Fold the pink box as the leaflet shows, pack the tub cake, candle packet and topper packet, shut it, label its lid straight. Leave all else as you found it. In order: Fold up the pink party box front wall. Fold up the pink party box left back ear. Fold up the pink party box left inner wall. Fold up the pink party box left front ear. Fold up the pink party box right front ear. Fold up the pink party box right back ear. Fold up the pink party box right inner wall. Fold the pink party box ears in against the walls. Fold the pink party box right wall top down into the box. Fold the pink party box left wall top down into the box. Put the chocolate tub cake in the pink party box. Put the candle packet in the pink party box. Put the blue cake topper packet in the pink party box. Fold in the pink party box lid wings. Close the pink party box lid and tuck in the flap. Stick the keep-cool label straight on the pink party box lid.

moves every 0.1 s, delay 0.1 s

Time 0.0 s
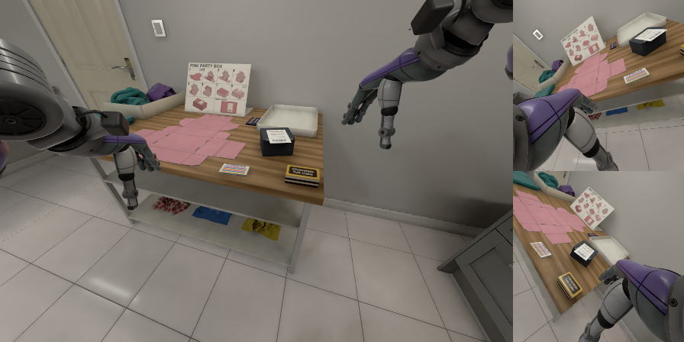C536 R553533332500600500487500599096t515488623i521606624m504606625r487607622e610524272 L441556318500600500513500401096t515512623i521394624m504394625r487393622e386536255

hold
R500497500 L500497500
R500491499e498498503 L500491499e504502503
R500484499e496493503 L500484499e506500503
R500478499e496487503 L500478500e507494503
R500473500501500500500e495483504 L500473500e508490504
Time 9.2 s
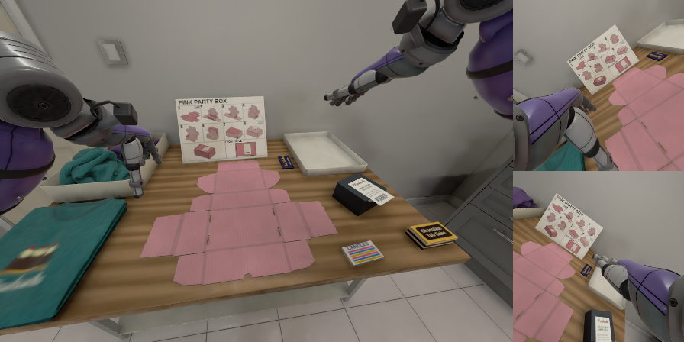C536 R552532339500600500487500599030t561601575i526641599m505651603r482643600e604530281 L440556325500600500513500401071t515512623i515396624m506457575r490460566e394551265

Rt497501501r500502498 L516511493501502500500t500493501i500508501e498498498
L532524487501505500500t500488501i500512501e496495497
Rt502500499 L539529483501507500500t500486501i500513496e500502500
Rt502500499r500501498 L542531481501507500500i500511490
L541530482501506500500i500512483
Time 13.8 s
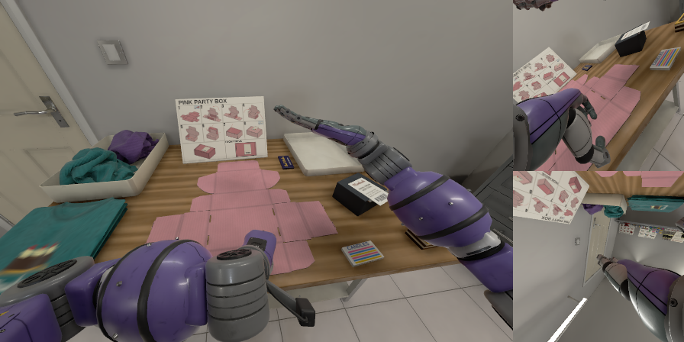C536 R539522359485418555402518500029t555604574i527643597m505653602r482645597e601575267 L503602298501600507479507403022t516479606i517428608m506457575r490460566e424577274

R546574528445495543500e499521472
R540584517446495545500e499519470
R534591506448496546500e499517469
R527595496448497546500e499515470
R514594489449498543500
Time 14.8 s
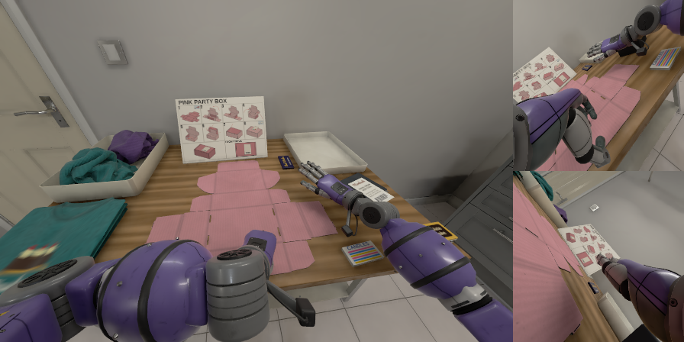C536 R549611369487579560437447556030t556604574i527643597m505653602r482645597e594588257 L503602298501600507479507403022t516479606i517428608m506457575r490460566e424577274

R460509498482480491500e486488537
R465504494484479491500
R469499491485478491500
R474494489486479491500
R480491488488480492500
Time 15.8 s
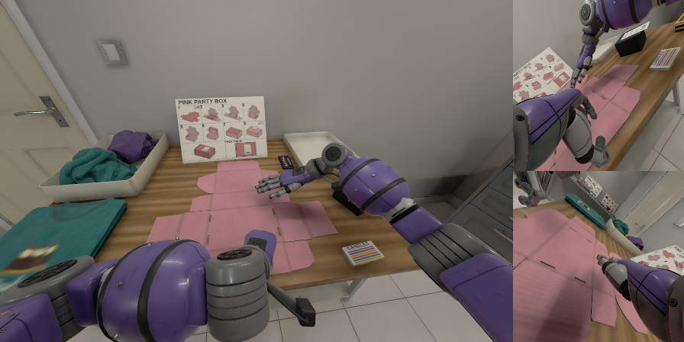C536 R525606357493599509401492509030t556604574i527643597m505653602r482645597e581570287 L503602298501600507479507403022t516479606i517428608m506457575r490460566e424577274

R498489492495488494500e492484513
R499492492496489494500e493487511
R499494494496491495500e493490509
R499495496497493496500e493492507
R499497497498495497500e495494505
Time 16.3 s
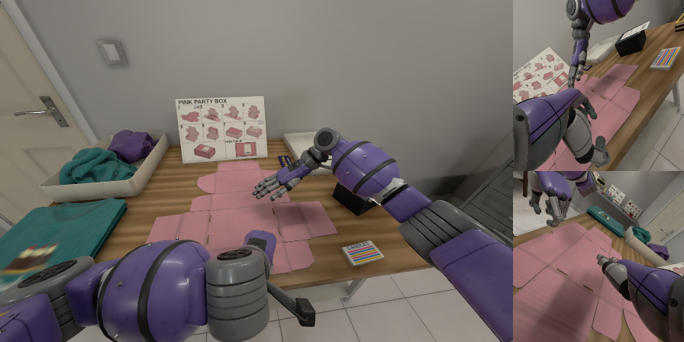C536 R524602353501600501400501491030t556604574i527643597m505653602r482645597e578564292 L503602298501600507479507403022t516479606i517428608m506457575r490460566e424577274

R500498498499497498500
hold
hold
hold
R497514502 L500506502
R494527503 L500512504
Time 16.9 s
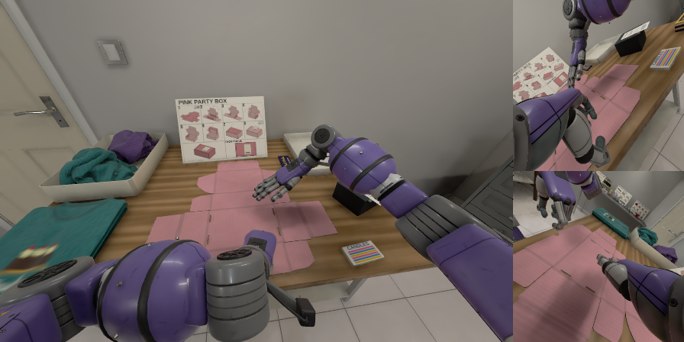C536 R525601352504600500401504487030t556604574i527643597m505653602r482645597e577563294 L503602298501600507479507403022t516479606i517428608m506457575r490460566e424577274

R493531503 L500513504
R495527503501500501500 L500511503
R497522501 L500509502
R500516500 L499507501
R500513500 L499505501
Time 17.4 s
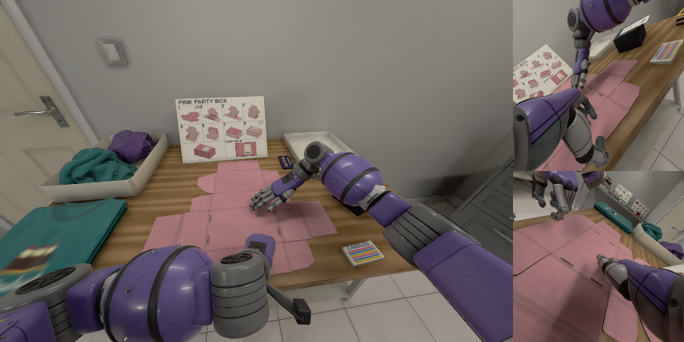C536 R522615353503600500401503487030t556604574i527643597m505653602r482645597e572568293 L503608299501600506479507403022t516479606i517428608m506457575r490460566e423579272

R500513500 L500505501
R500516500500500499500 L500506501
R499517499 L500505501
R499515499m499497505 L499503501
Rr500498503
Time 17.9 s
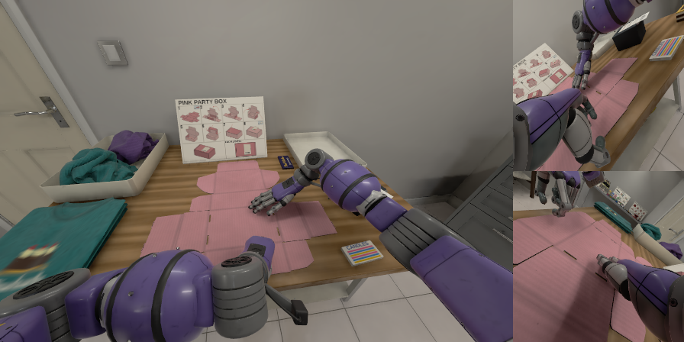C536 R522620354498600501401499487033t556604574i527645594m505659595r482647595e571570293 L503610300501600507479507403022t516479606i517428608m506457575r490460566e422580271

Rm499493509
Rm498490512r500496505
Ri500496505m498489513r500495506
hold
Ri500496505m498491511 L500501502
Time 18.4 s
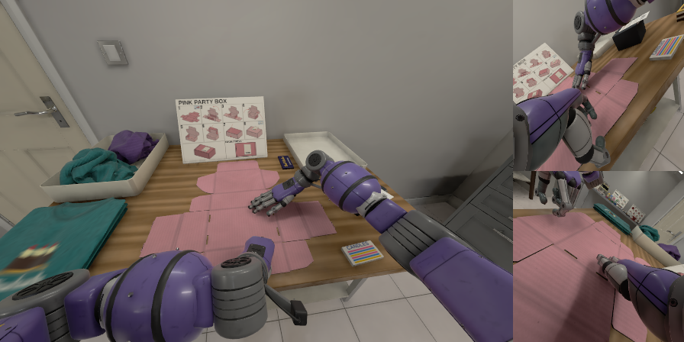C536 R521620354496600501401497487033t556604574i527645594m505658596r482647596e571570292 L503611300501600507479507403022t516479606i517428608m506457575r490460566e422580271

Ri500495506m498490512
Rm498489512r500496505
Rm498487514 L499500501
Ri500495506
Rr499497503
R502513499m498487514
R502515499
R502516499m498486514r500496504
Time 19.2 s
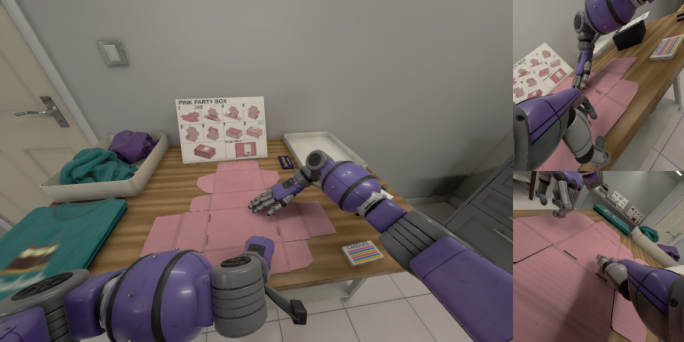C536 R521620354496600502401496487032t556604574i527644596m505657597r482645597e571570292 L503611300501600507479507403022t516479606i517428608m506457575r490460566e422580271

Ri500496505m498486515
Rm498485515
Ri500496504m498483517r500495505
Ri500495506m498485516
Ri500495505m498484516 L500503502
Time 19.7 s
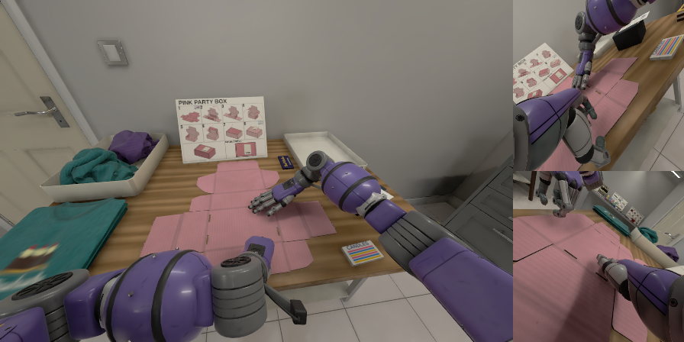C536 R521620354494600502401494487032t556604574i527644596m504657597r482645597e571571292 L503611300501600507479507403022t516479606i517428608m506457575r490460566e422580271

Ri500496504m498484517r500495505 L499509503
Ri500494506m498483518r500495506 L498513503
Ri500495504m498482518r501495506 L498513503e496501497
L498510504
R503516499i500496503m498481518r501497503 L499505507
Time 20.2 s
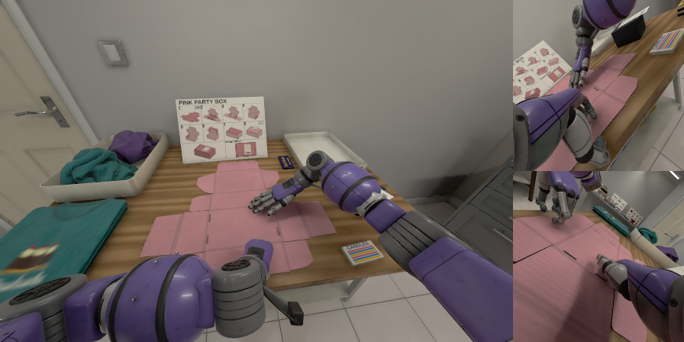C536 R521620354494600501401494486030t556604574i526642598m504655600r482644599e571571293 L502616301501600507479507403022t516479606i517428608m506457575r490460566e421581270

Ri500497502m498481518 L499502508i499499500
Ri500498501m498480518 L498502509
Ri500499500r500498502 L498502508
Ri501500499
Ri501501497
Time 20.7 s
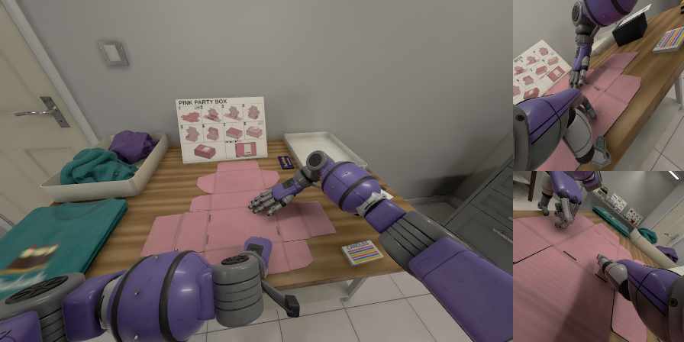C536 R521620354494600502401494487030t556604574i526642599m504655600r482643599e571571293 L502616304502600506478507403023t517480607i517428607m506457575r490460566e421580270

Ri501501496m499480518r501499502
Ri501502496m499479518r501499502
Ri502503494m499478519r501498502 L499501505502500500500t499498499
Ri501500497m499477520r501499501 L499499505504500500500t499497499
Ri500498502m499478520 L499498504506500501500
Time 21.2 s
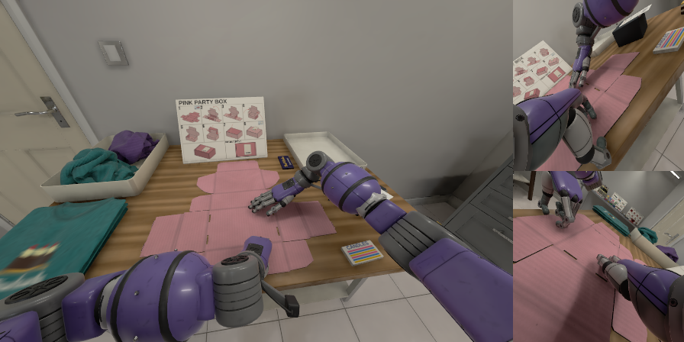C536 R521620354494600502401494487032t556604574i528646592m504656598r482645598e571571292 L502616304502600508478508403024t518481607i517427607m506457575r490460566e421580270

Ri499500501r501498502 L499497504507500501500
Rm499477521 L500496504508500501500t497496498
Ri499500502 L499496504508500501500t497495498
Ri500498504m499476521 L499497504509500501500
Ri500498503m499476522 L499497504509499501500t497494498e500499501
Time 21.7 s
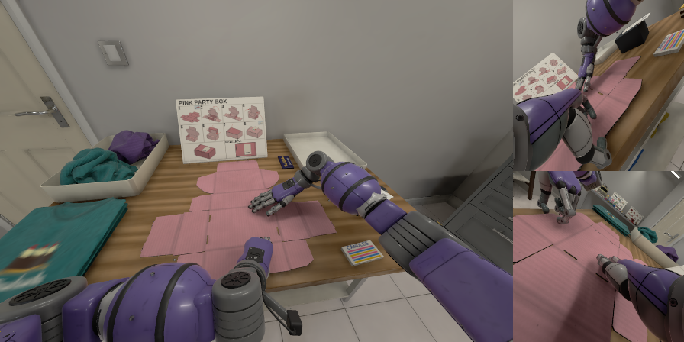C536 R521620355494600502401495487032t556604574i527645594m504656598r482645597e571571292 L502614304500598521478521405024t517481607i517427607m506457575r490460566e421581269

L499496503509499501500
Rm500475522r502498503 L499494504508500501500t497494497
Ri500498502m500474523 L499494505508500501500t497493497
Ri500498503m500473523 L499494505508500501500
Ri500498503m500472524r502498502 L500494503507500501500t500499500
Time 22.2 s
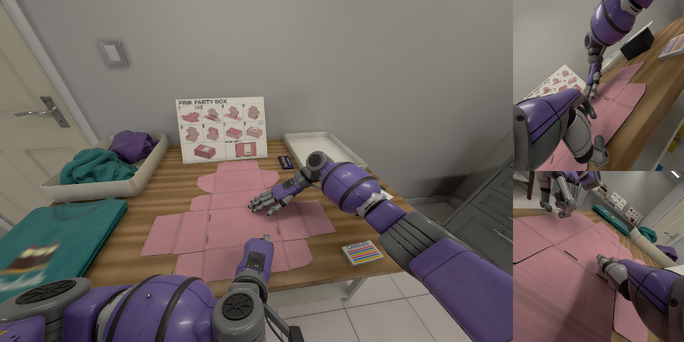C536 R521620355494600502401494487032t556604574i527645595m504656599r482645597e571571292 L502611305498593537478535409019t515476605i517427607m506457575r490460566e421582269

Ri500497503m500472524r502497502 L500493502506500501500t502503502
Rm500471524r502498501 L500492503506500501500t502504502
Rr502498502 L499491504507500501500
L499490505507500501500
Ri500498503m501471524r501499502 L499489506507500501500e501495505
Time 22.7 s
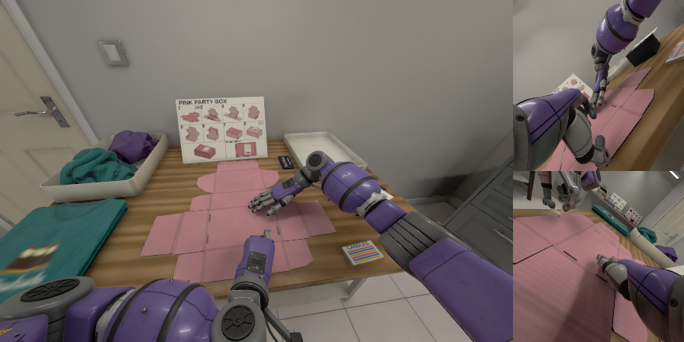C536 R520620355494600502401494487031t556604574i527644596m504655600r483644598e571571292 L501606307496588548477546414021t516478606i517427607m506457575r490460566e422582269

L500488507508500501500e501494506
Rr501498502 L500486509509500501500
Ri500498502 L499487512507500501500
Rr500499501 L498488516
Rr500499502 L498491515
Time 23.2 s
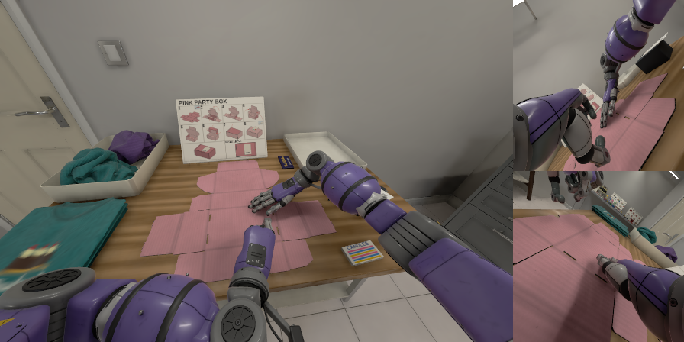C536 R520620355494600502401494487031t556604574i527643597m504655600r483644598e571571292 L501598313495580560476557421022t516478606i517427607m506457575r490460566e422578272

hold
Rr500499501
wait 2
Rm502471524
hold
Rr500500501 L500502502
Rm502470524
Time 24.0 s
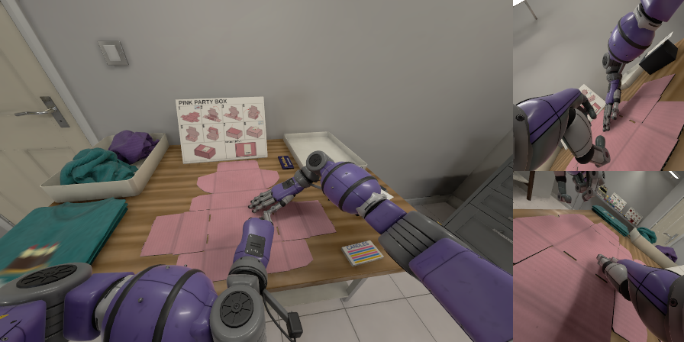C536 R520620355494600502401494487031t556604574i527643597m504655600r483644598e571571292 L501597314495580560476557421022t516478606i517427607m506457575r490460566e421577273

Rr501500500
Rr500500499
Rr500499500
Rm502470524r500501499 L500502501499500500500
L500507497493500499500
Rr500501498 L501512492486500498500e500500500
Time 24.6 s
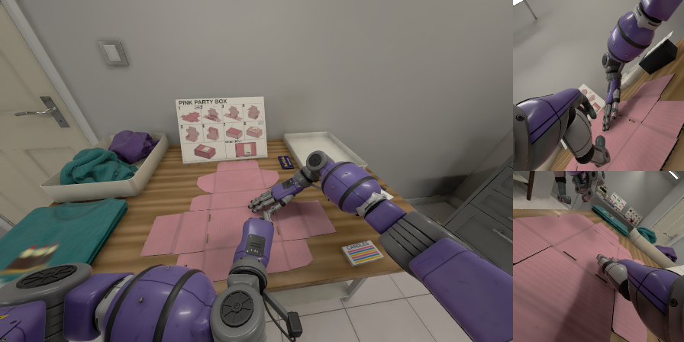C536 R520620355494600502401494487030t556604574i527643597m504655600r483644599e571571292 L501597314495580559476557421022t516478606i517427607m506457575r490460566e421577273

Rr499500498 L502514489483500498500
L502515490482500498500
Rr499501497 L502516490482500498500
Rr499501497 L501515490482500498500
Rr499502496 L501516489482500498500e500502498
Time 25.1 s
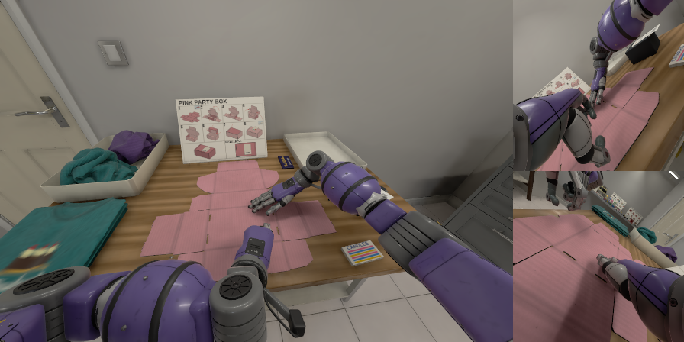C536 R520620355494600502401494487030t556604574i527643597m504655600r483644599e571571292 L502605308498594533478532408022t516478606i517427607m506457575r490460566e422579272

Rr499502495 L501515491484500498500e499501499
Rr499503494 L501515494487500498500
Rr500503495 L501514497492500499500
Rr500500501 L500513500
Rr501498504 L500512502499500499500
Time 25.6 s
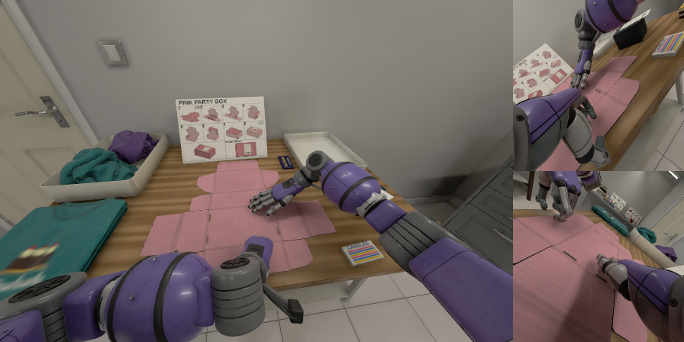C536 R520620355494600502401494487030t556604574i527643597m504655600r482648593e571571292 L502614302501600507479507403022t516478606i517427607m506457575r490460566e422581270

L499508505
L499503507
L499503509
L499503509
Li500499501
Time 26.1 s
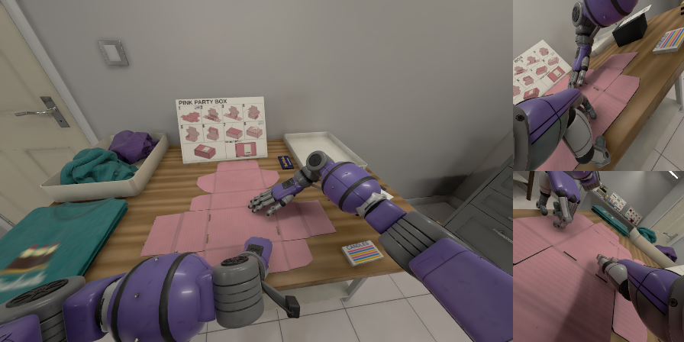C536 R520620355494600502401494488030t556604574i527643597m504655600r483645597e571571292 L502616304502600507478507403021t517479606i517428607m506457575r490460566e421581269

hold
L499503505
hold
L499503505501500501500
L499502505503500501500t499498500
Rm503470524 L499500505505500501500
Ri500499501 L499499505506499501500
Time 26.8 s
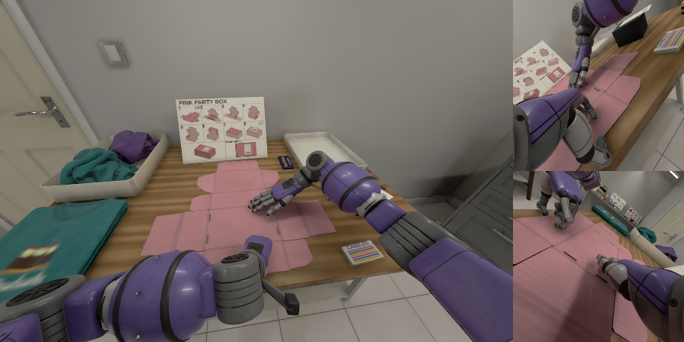C536 R520620355494600502401494488030t556604574i527643597m504655600r483645597e571571293 L502616305501600509478509403024t518481607i517427608m506457575r490460566e421581269

L499499505507499501500t498496499
L499498505508500501500e499499500
L499498505509500501500e498498501
L499498505509500501500t497494498
L499497505508500501500t497493497
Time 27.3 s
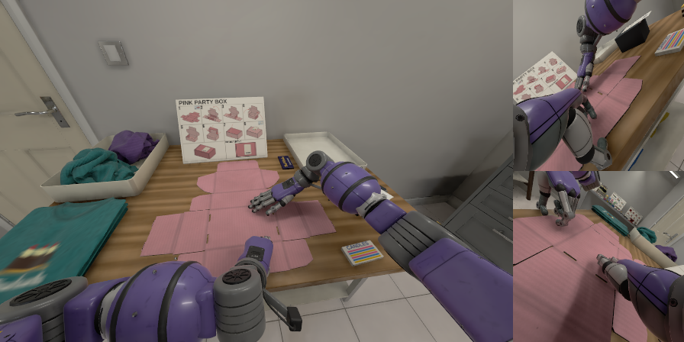C536 R520620355494600502401494488031t556604574i527643597m504655600r483645597e571571293 L502615305500598521478520405025t518482608i517427608m506457575r490460566e421582269

L499496505508500501500t497492497
L498495505508499501500
L498496505507499501500t496491497
Rm504470524 L499496506506500501500t496491497
Ri500499502 L499497506504500501500t496490496
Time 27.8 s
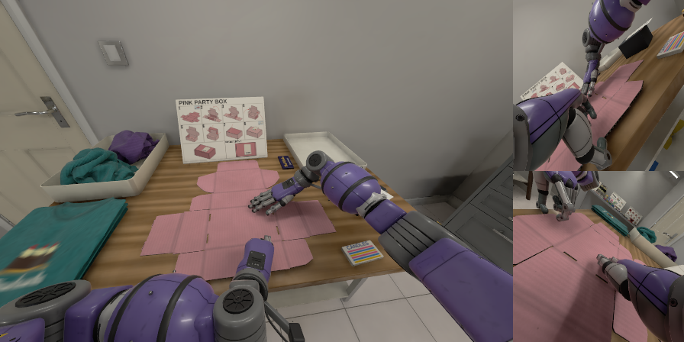C536 R520620355494600502401494488031t556604574i526643597m504655600r483645597e571571292 L502613305498594533478532408025t518482607i517427608m506457575r490460566e422583268

hold
hold
Ri501497503 Lt497491497
Ri501496504m505470524 L498499507501500500500
Ri501497503 L498496507504500500500
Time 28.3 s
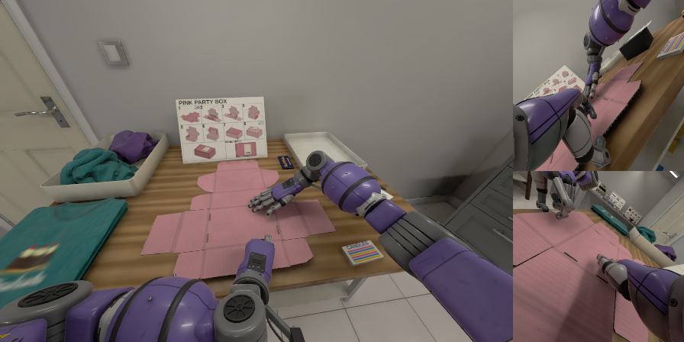C536 R520620355494600502401494488030t556604574i526643597m503655600r483645597e571571293 L502612305498593536477535409022t517479605i517427608m506457575r490460566e422583268

Ri501500500m506470524 L498492508507500501500t498492498
Ri502500500 L499491505508500501500t501501502
L500489504508500501500t502506503
Ri501500500 L500488505508500501500t502507503e501495505
L500487506508500501500
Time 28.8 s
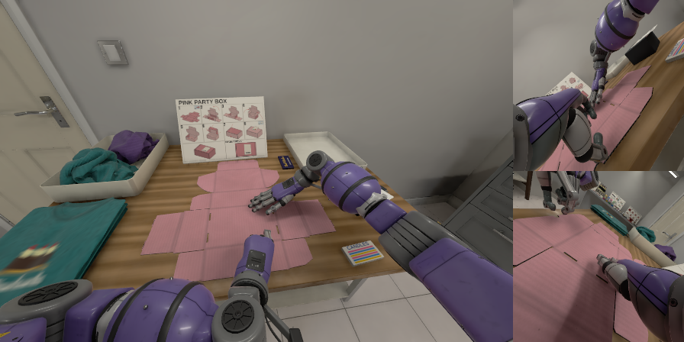C536 R520620355494600502401494489031t556604574i527644597m503655600r483645597e571571292 L502607308496588547477545413017t515474605i517427608m506457575r490460566e422582269

Ri501500500m506469524 L499486508509500501500t501502500
Ri501500500 L499487510509500501500
Rm507469524 L498488513506500501500
Ri500499500 L498488517
L498492513
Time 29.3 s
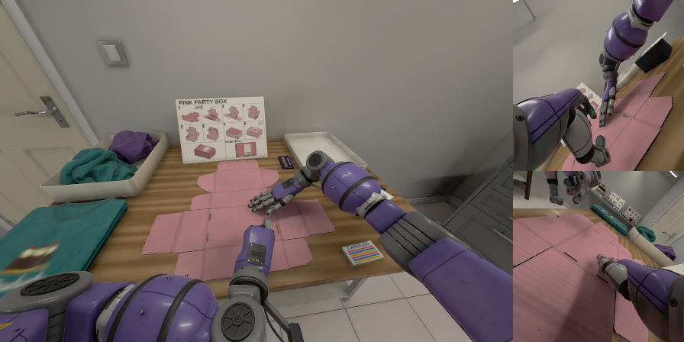C536 R520620355494600502401494489031t556604574i527644596m503655600r483645597e571571292 L501600312495580559476557421022t517478606i517427608m506457575r490460566e422580271

hold
Ri500498501
Ri500500501 L500500501
Ri500500501
Ri499499501
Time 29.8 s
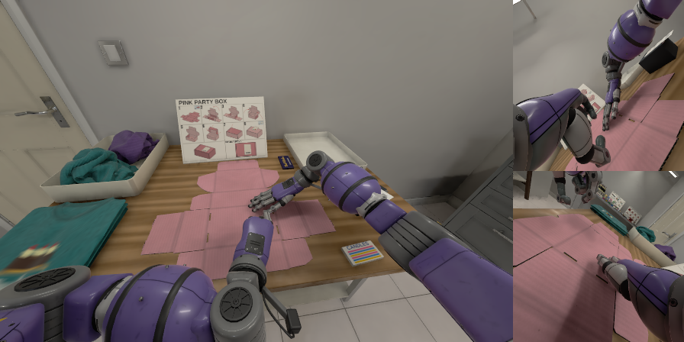C536 R520620355494600502401494489031t556604574i527644596m504655600r483645597e571571292 L500597315495580559476557421022t517478606i517427608m506457575r490460566e421578272

R503516494i499500501 L500502498
R501516490m507469524 L499506489e500502498
R499516486m508470523 L497509481499500500500
R497516483m510470523 L497509479
R496517481m511471522 L497509479499500500500
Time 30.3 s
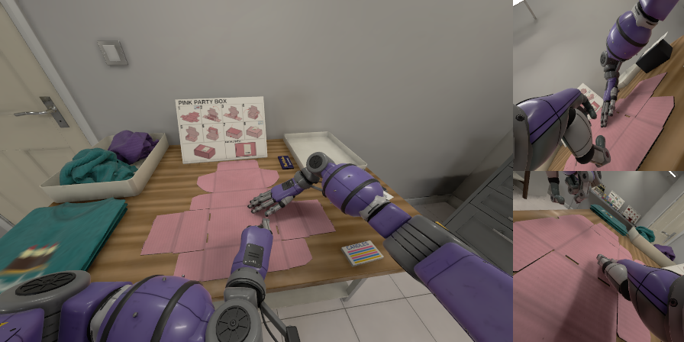C536 R519620352494600502401494490030t556604574i526644597m499653602r483645597e573572291 L500600309495581559476556421022t517478606i517427608m506457575r490460566e421579270

R496517482m512471522 L497509479498500500500
R496517481e503501498 L497509479e500507493
R496517480m513472522 L497510479e501507494
R497517480m514472521 L497510479499500500500e500510490
R497517479 L497510479498500500500e499515483
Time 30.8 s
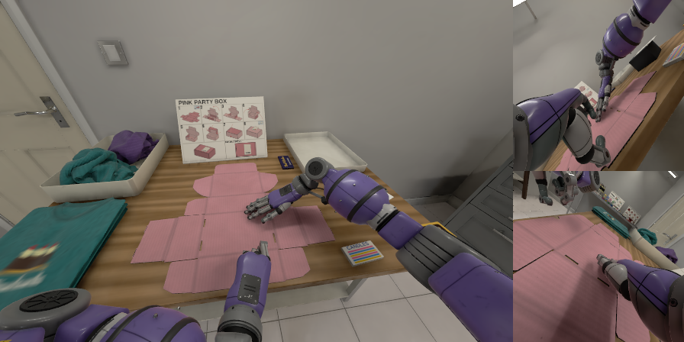C536 R516620345493600503401494491030t556604574i526644597m499653602r483645597e579575286 L498605296495582557476555420022t517478606i517427608m506457575r490460566e420585265

R497517479m515472521 L497509479e499519477
R497517478 L497509479499500500500e498519474
R498517481m516473521 L497508482499500500500e498515477
R501517489m516473521 L498504491
R503517494m516473521 L500502498
